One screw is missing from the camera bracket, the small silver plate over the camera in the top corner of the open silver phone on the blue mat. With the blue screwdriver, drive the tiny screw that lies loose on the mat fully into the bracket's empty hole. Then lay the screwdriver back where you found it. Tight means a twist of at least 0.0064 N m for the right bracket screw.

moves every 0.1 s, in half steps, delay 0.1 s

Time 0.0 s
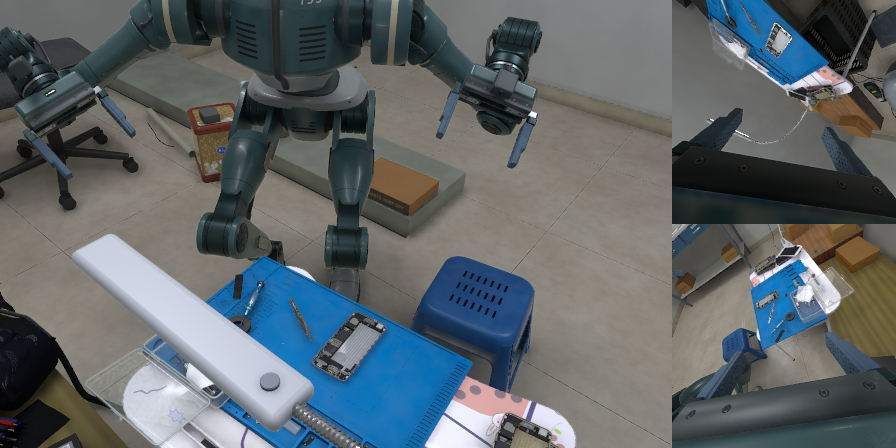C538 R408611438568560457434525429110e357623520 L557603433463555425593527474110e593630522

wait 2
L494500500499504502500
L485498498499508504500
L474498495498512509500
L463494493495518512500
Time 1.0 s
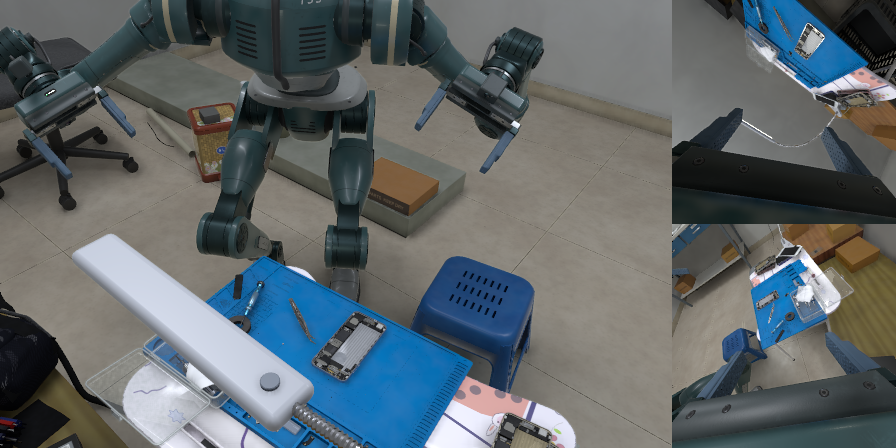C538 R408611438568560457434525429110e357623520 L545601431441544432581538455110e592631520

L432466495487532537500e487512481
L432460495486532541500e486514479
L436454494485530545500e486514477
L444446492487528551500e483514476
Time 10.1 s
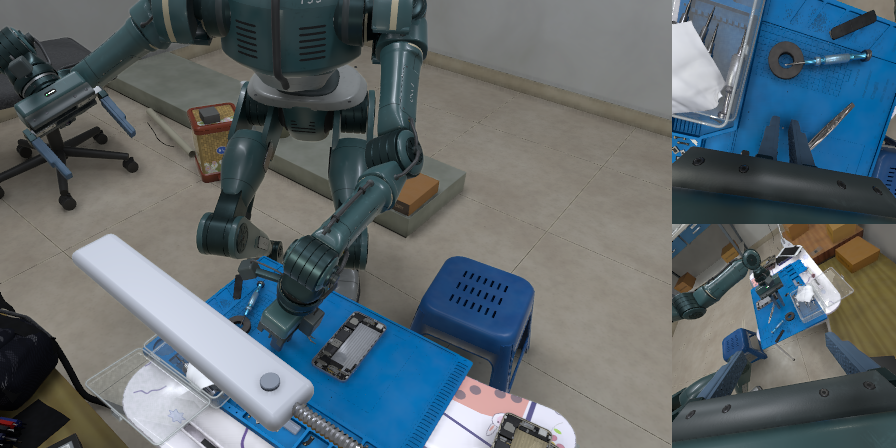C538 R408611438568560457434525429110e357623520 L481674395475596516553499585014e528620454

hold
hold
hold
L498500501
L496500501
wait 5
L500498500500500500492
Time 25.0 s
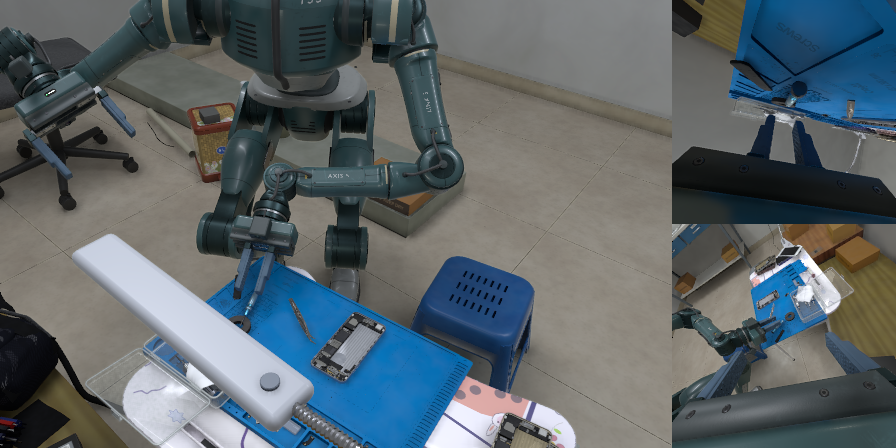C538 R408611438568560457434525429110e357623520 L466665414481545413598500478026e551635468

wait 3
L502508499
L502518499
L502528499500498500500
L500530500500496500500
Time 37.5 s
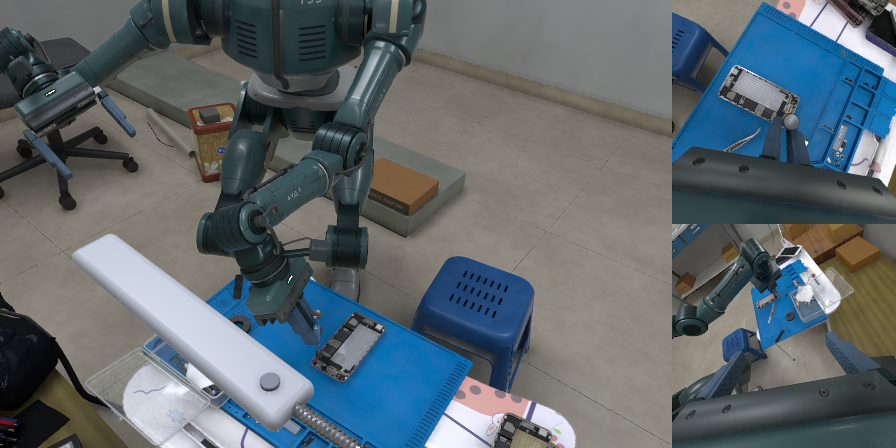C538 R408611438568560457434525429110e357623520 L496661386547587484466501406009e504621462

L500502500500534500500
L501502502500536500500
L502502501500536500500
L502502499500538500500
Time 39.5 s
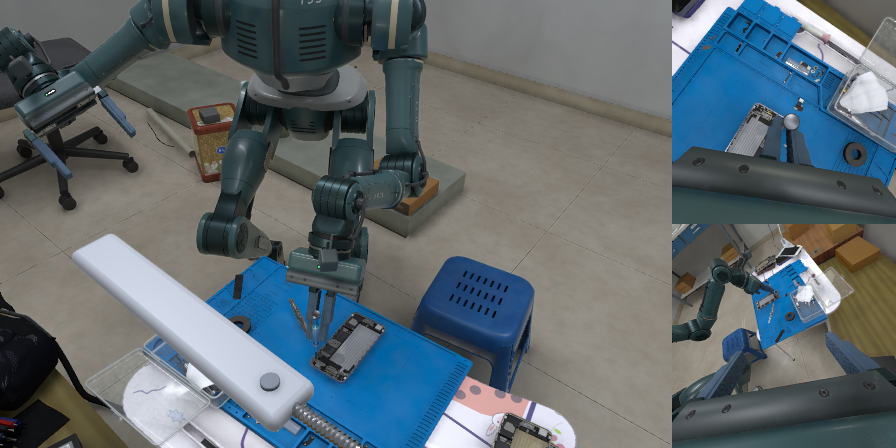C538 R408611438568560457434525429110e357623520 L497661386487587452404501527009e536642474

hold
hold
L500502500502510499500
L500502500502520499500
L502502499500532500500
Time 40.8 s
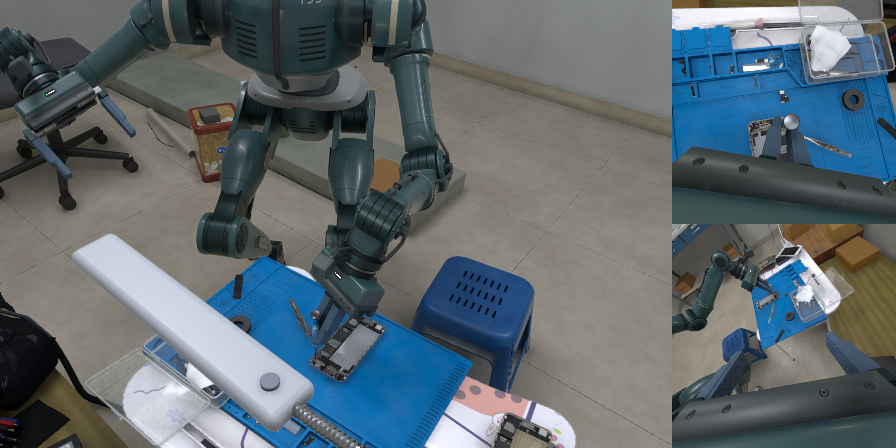C538 R408611438568560457434525429110e357623520 L497661386460587472444501583009e545636468

L499502498500556500500
L500502500500554500500
L500502500500552500500
L500502500499548498500
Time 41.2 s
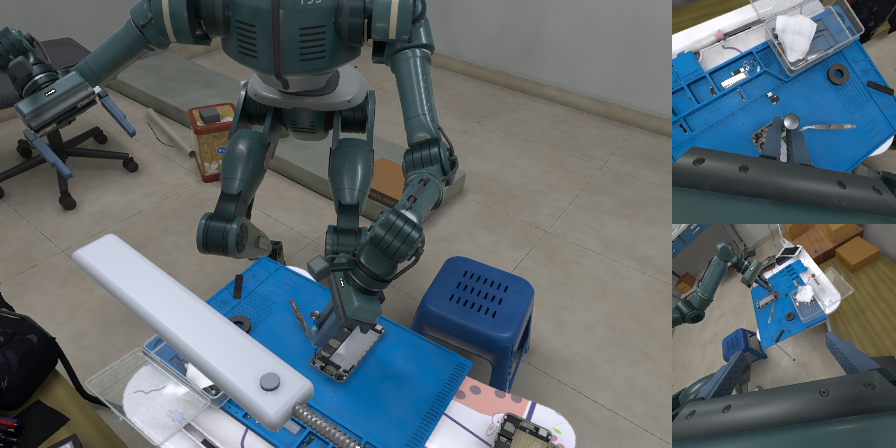C538 R408611438568560457434525429110e357623520 L497661386451587493485500599009e545628461

L500502500499544498500
L501502502500540500500
L498502501500536500500
L498502501500526500500
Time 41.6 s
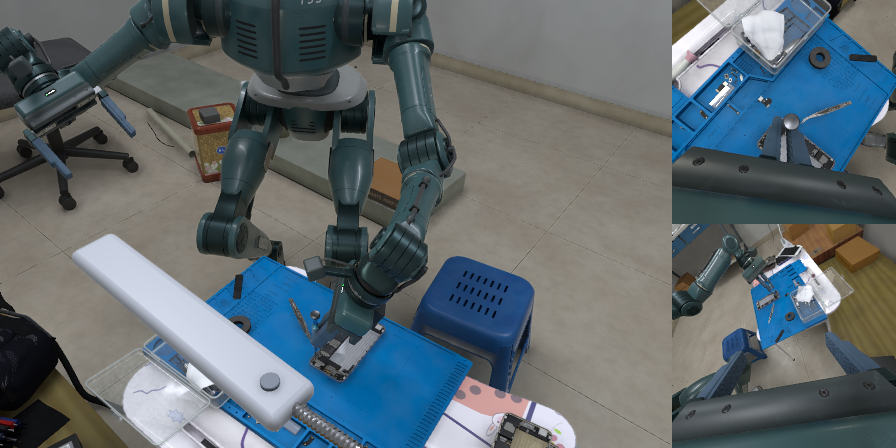C538 R408611438568560457434525429110e357623520 L497661386452587508516500599009e542620455

L498502501500518500500
L500502500500510500500
hold
hold
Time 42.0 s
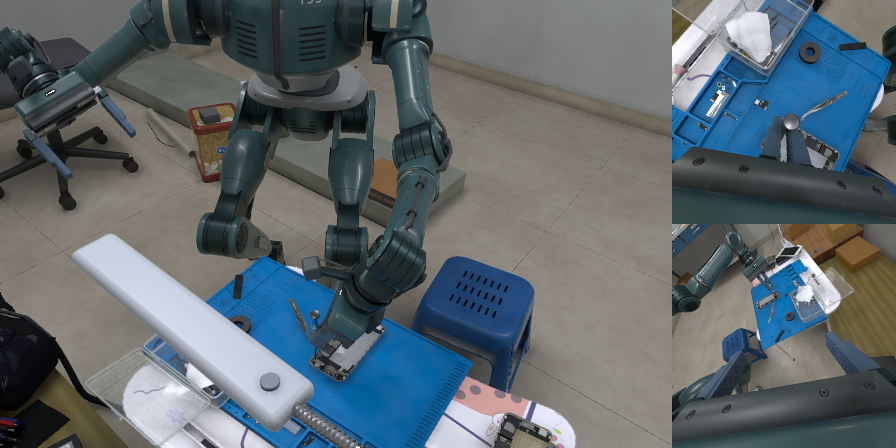C538 R408611438568560457434525429110e357623520 L497661386453587514527500596009e539615452

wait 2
L500500500
L500496500500498500500
L500492500
L499490498499496502500
L499492498498484501500
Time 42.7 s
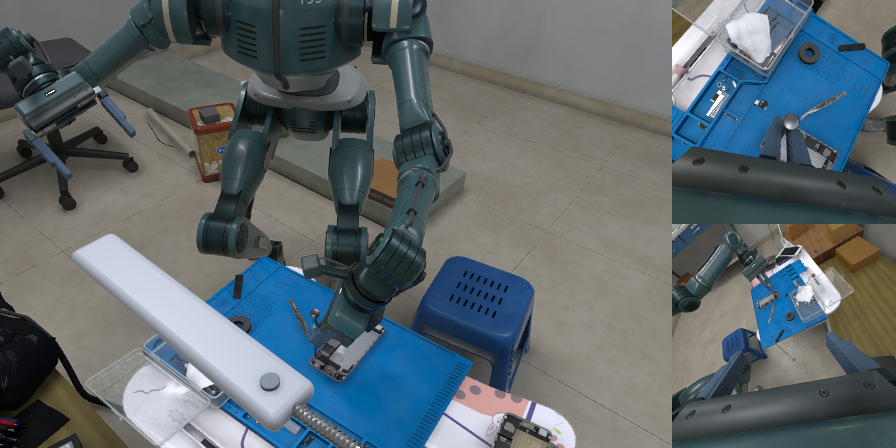C538 R408611438568560457434525429110e357623520 L497660386453587513527500596009e539616452

L500496500500468500500
L501498502500448500500
L501498504501432502500
L499498502500418500500
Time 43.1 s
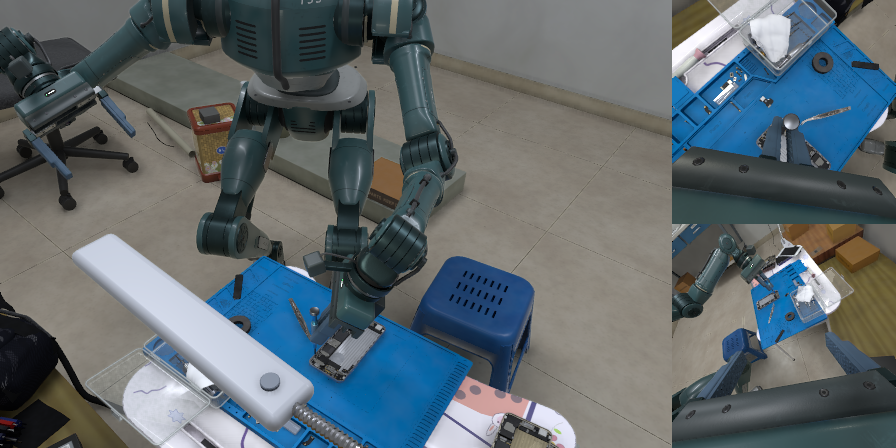C538 R408611438568560457434525429110e357623520 L497659386451587499499501600009e543622456

L498500501502408499500
L498500501500404500500
L499500502501404502500
L497498503501404502500
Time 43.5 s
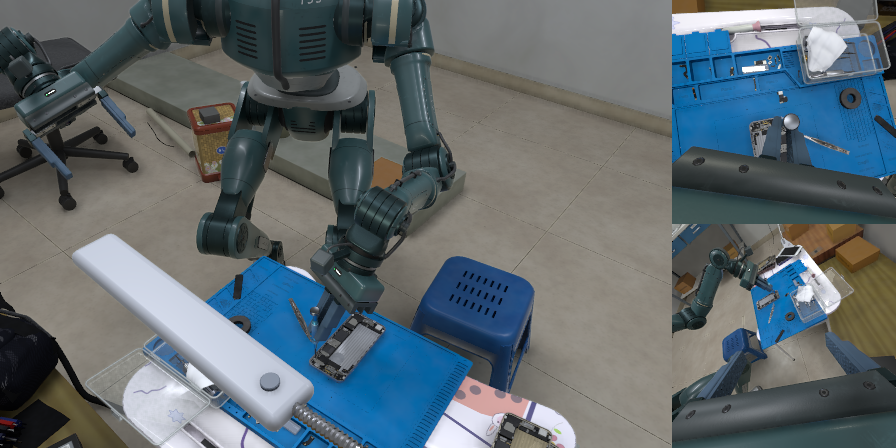C538 R408611438568560457434525429110e357623520 L497659386462587469439501579009e547634467

L497500503500402500500
L496502501502402499500
L498502501500402500500
L498500501500402500500
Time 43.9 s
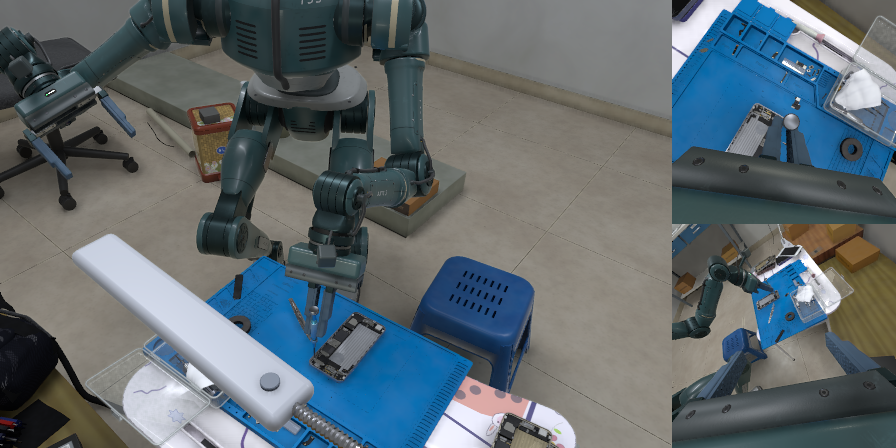C538 R408611438568560457434525429110e357623520 L496659387490587452402500521009e538641472

L496500501499402498500
L498500501499402498500
L498500501499404498500
L500500500500406500500
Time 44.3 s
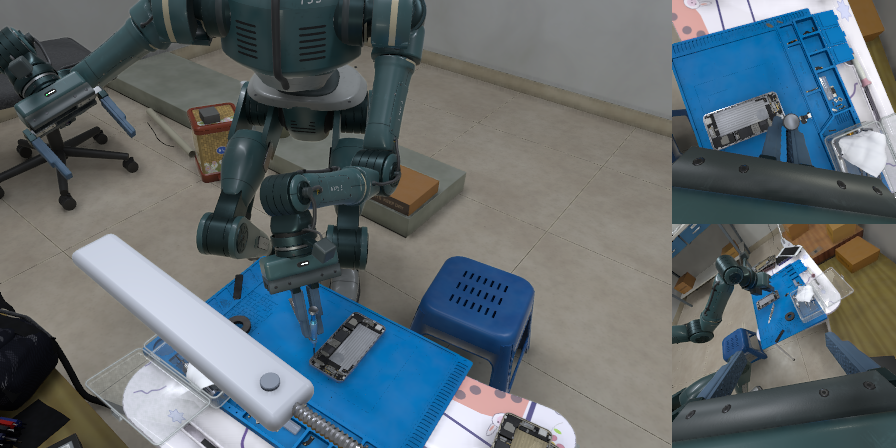C538 R408611438568560457434525429110e357623520 L495659387520587455408501461009e522638471

L498500499500412500500
L499500498500422500500
L499500498500436500500
L500500500500452500500
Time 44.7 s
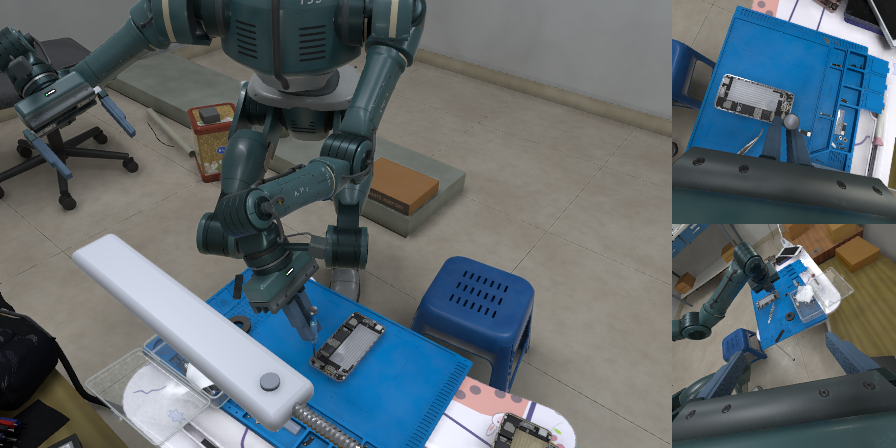C538 R408611438568560457433525429110e357623520 L495659387544587478453502412009e507627464

L500500500498466501500
L500500500498482501500
hold
hold
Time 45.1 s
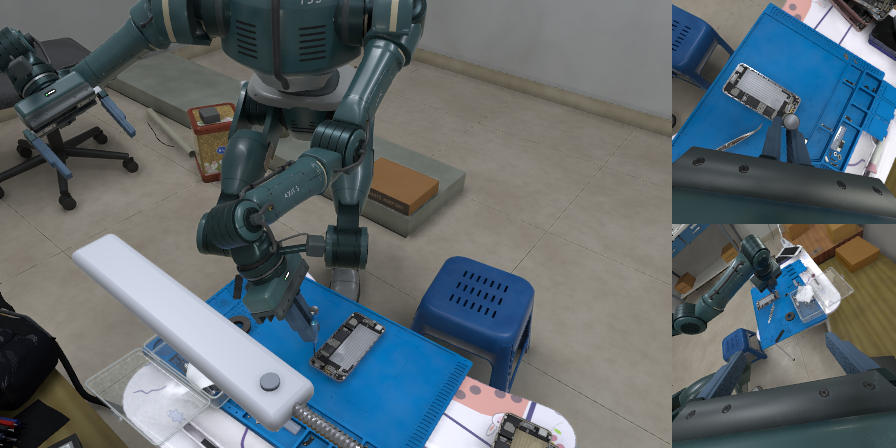C538 R408611438568560457434525429110e357623520 L495659387548587487473501404009e503619460

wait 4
L500502500
L499504498
L499506498
L500504500
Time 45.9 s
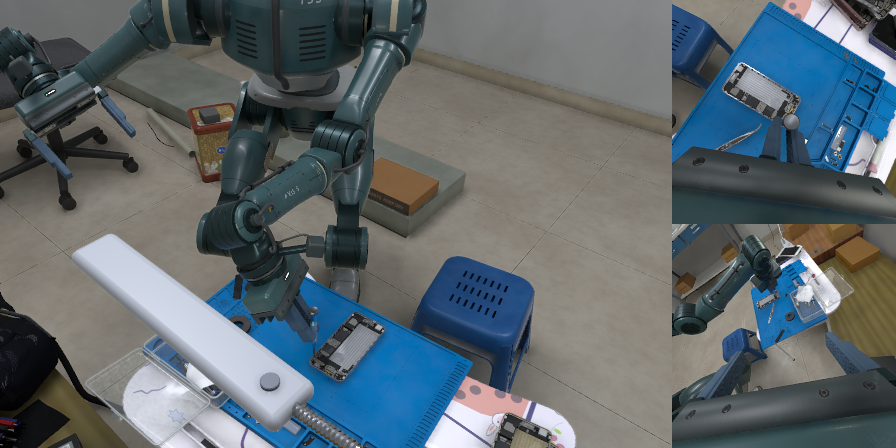C538 R408611438568560457434525429110e357623520 L495660387548587487472501404009e503618460

L500502500
L500502500
hold
hold
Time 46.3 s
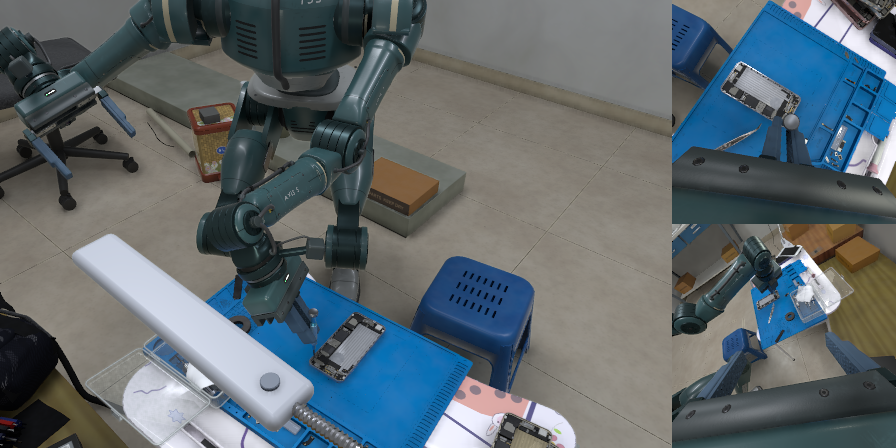C538 R408611438568560457434525429110e357623520 L495660387548587487472501404009e503618460

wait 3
L500502500500504500500
L501502502500510500500
L501502502500518500500
L501502502502524499500
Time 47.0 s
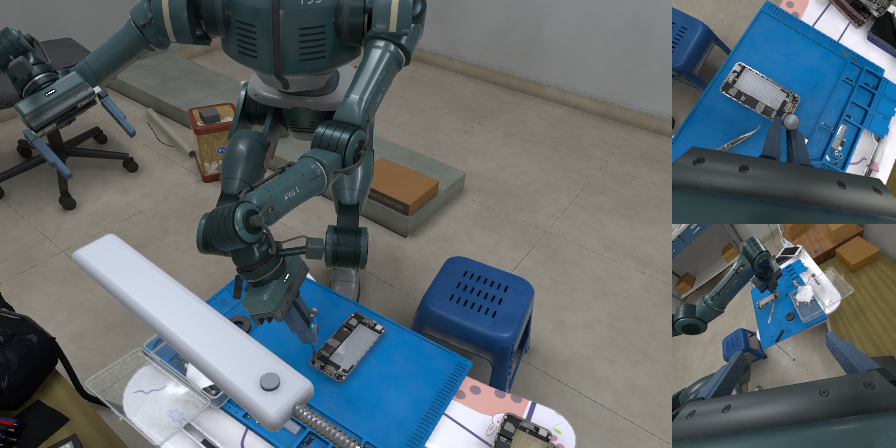C538 R408611438568560457434525429110e357623520 L495660387548587485469501405009e504620461

L502502501502530499500
L502502501501532502500
L502500499500534500500
L499498498500536500500
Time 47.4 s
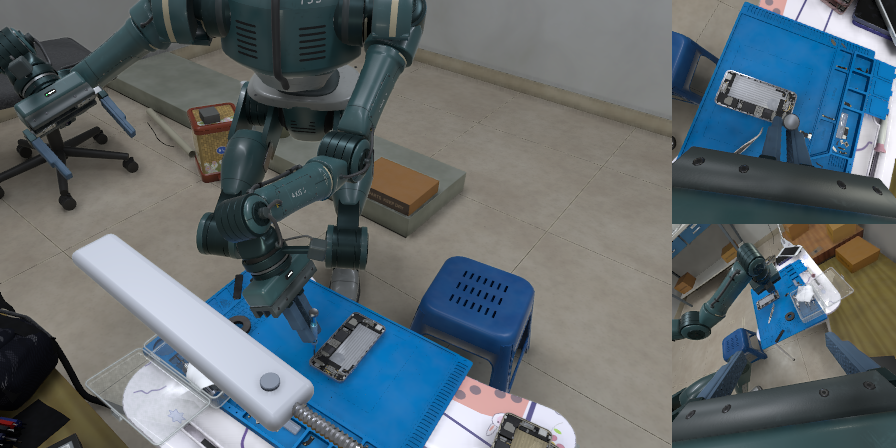C538 R408611438568560457434525429110e357623520 L495660387543587477451501413009e507627465

L502500499500538500500
L501500502500540500500
L500500500500542500500
L500500500500544500500
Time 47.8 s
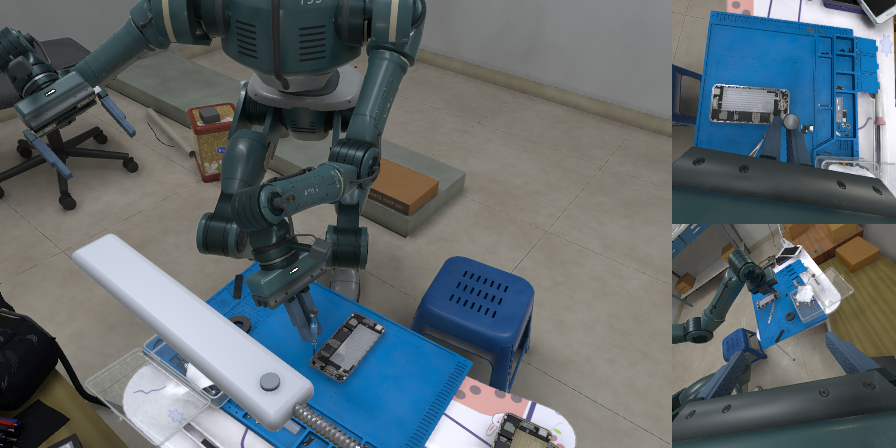C538 R408611438568560457434525429110e357623520 L495660387536587466429501429009e512633468

L502500499500546500500e543526513
L502500499500548500500
L502500499500552500500
L500500500500554500500
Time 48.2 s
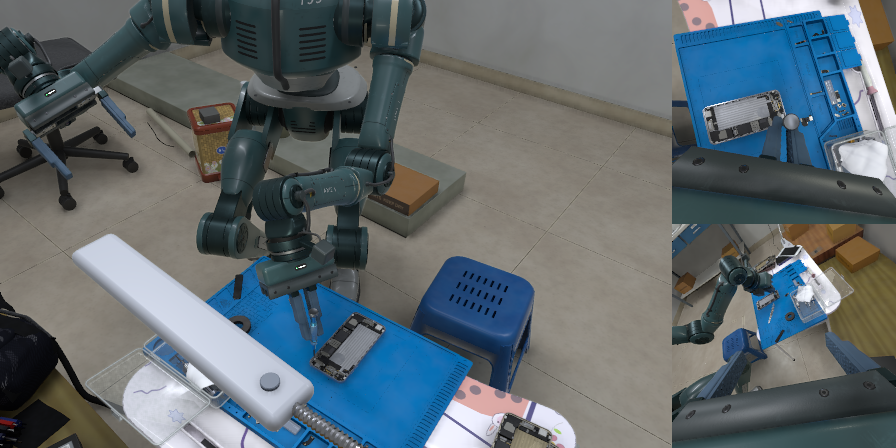C538 R408611438568560457434525429110e357623520 L495660387523587456410501456009e520639471

L502500501500556500500
L502500499501558502500
L502500499501556502500
L502500499500550500500
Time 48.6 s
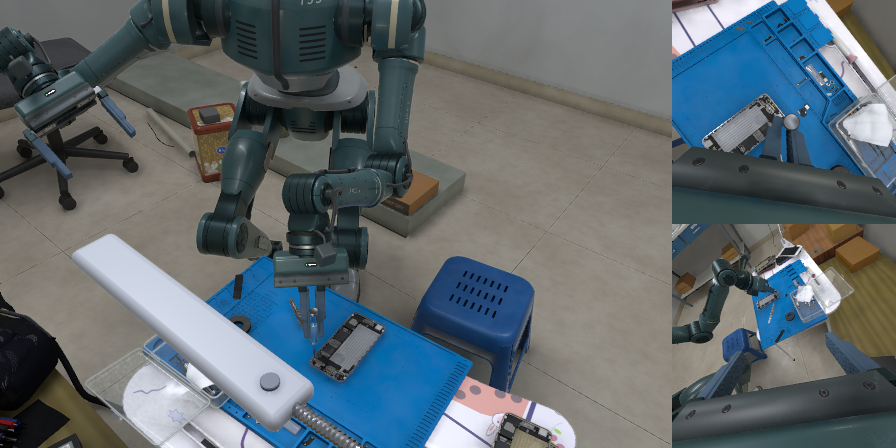C538 R408611438568560457434525429110e357623520 L496660387506587451401501490009e529642474

L502500499500540500500
L502500499500528500500
L500500500500516500500
hold
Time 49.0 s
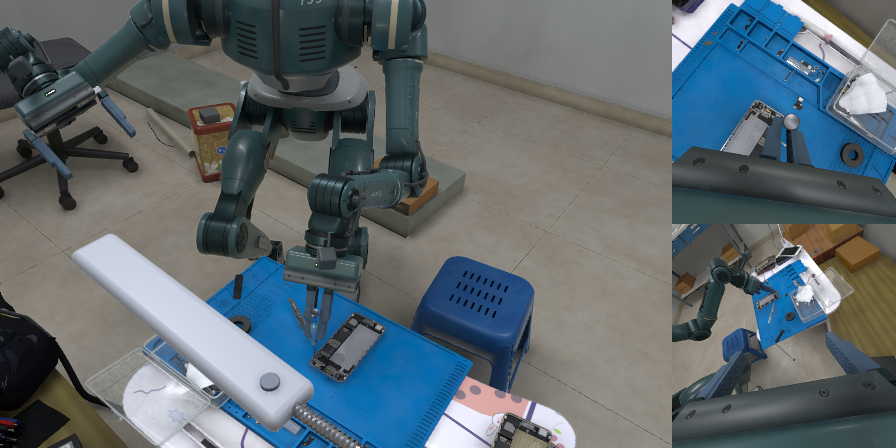C538 R408611438568560457434525429110e357623520 L496660387489587452403501523009e536642474

hold
hold
hold
L500496500
L500492500500498500500
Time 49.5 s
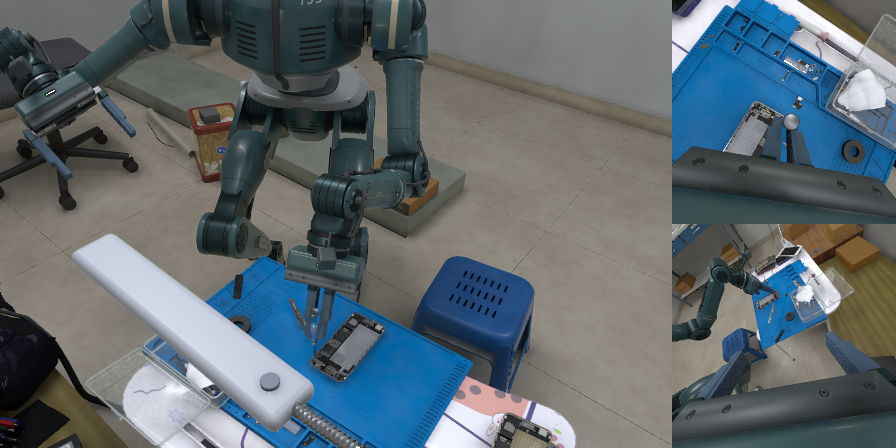C538 R408611438568560457434525429110e357623520 L496660387487587453404501527009e536642474

L499492498500486500500
L499494498500470500500
L498498501500452500500
L498498501500438500500
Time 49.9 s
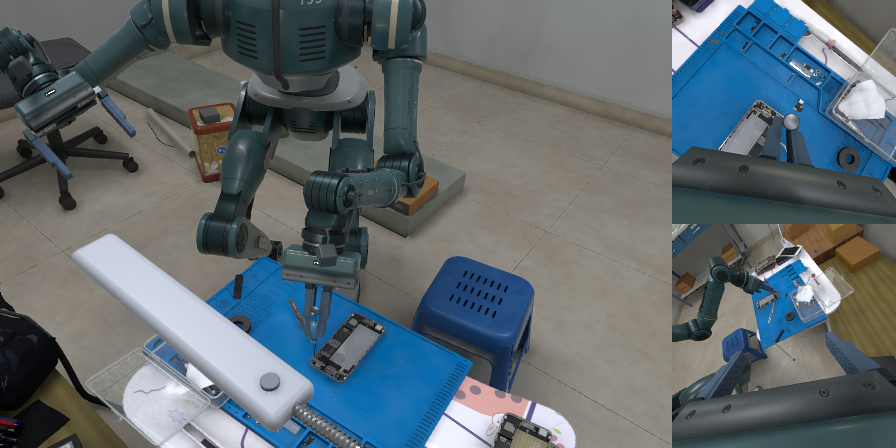C538 R408611438568560457434525429110e357623520 L496659387494587452401501513009e534642473

L498500501499426498500
L500500500499418498500
L498500501500414500500
L498500499500412500500
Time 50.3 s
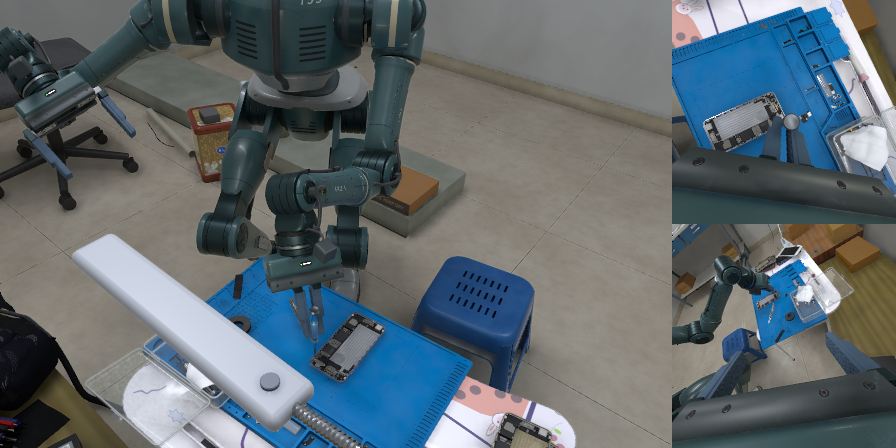C538 R408611438568560457434525429110e357623520 L496659387521587455408501460009e522640472

L498500499500416500500
L500500500500420500500
L500500500500432500500
L499500498500442500500
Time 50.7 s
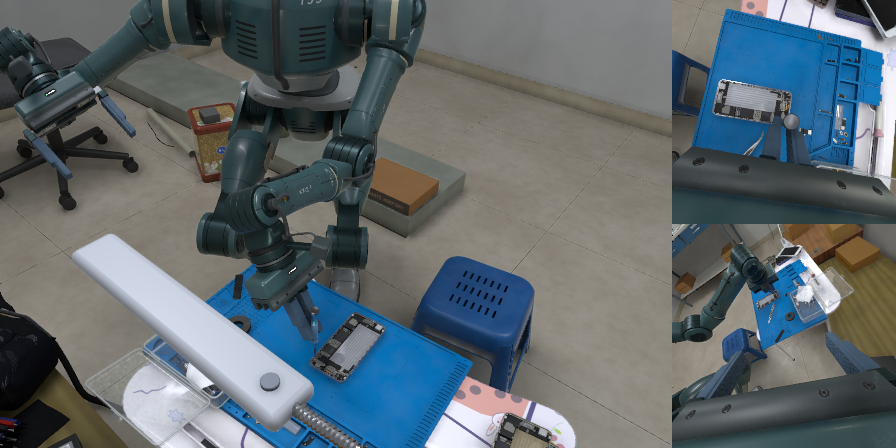C538 R408611438568560457433525429110e357623520 L495659387540587472441501419009e508629466

L499500498500456500500
L499500498500470500500
L500500500498484501500
hold
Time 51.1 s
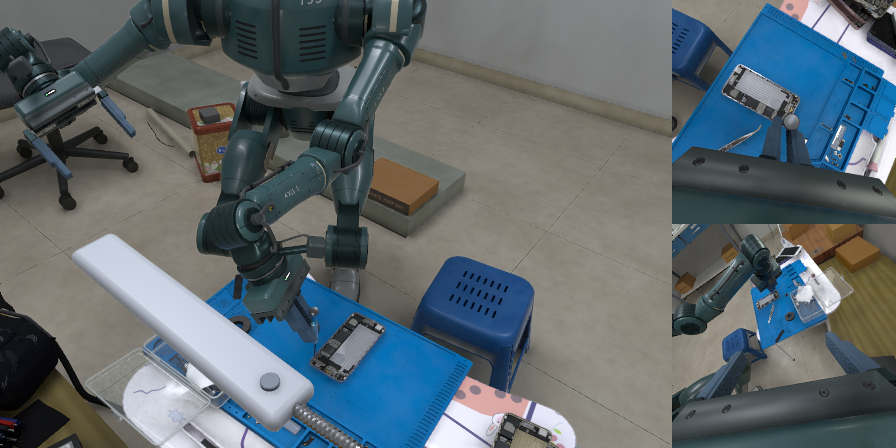C538 R408611438568560457434525429110e357623520 L495659386548587487470502404009e503619460

L502500499500500500500
hold
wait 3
L500502500
L500504500
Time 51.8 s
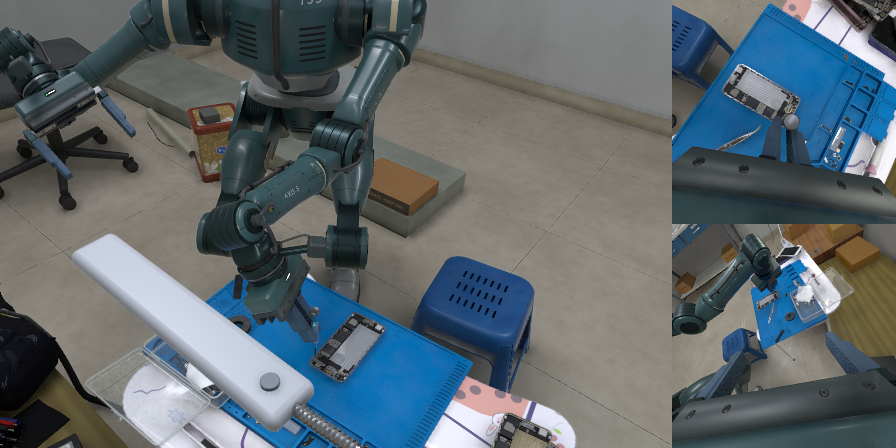C538 R408611438568560457434525429110e357623520 L495659386548587488473501404009e503618460

L500506500
hold
L500504500
hold
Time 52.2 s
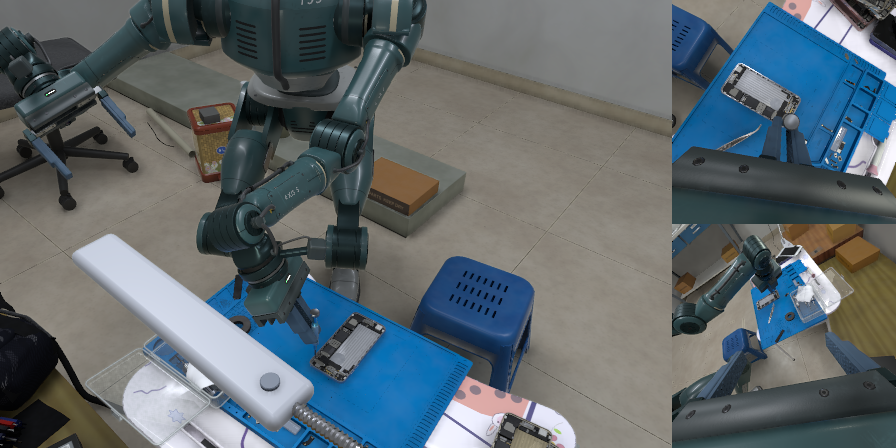C538 R408611438568560457434525429110e357623520 L495660386548587488473501404009e503618460

hold
L500502500
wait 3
L500502500500504500500
L500502500500510500500
